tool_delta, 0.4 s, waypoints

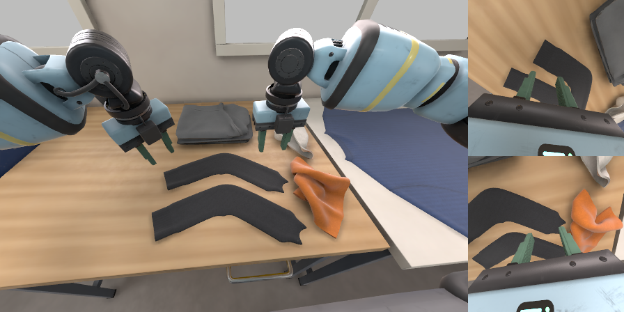R 103 280 312, 3 100 3, 99 -3 10, 51. L -184 275 277, 2 99 13, 70 -11 70, 41. Base. Head -6 46. Camera 1213, 0 72 70, 100 0 0

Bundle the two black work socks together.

R492501533502497531495 L507506534505498516500 B500500500 E500499
